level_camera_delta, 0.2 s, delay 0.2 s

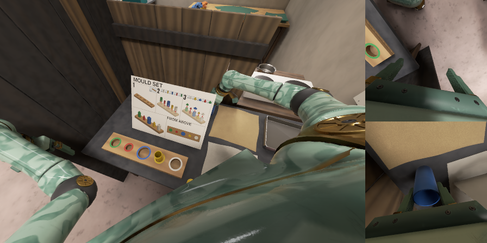R 171 551 503, -25 96 11, -42 -1 -91, 53. L -521 495 157, 0 100 0, -89 0 -46, 110. Base. Head -28 55. Camera 626, 0 82 57, 100 0 0

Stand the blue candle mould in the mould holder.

R501465497500500500494 L500500500 B500500500
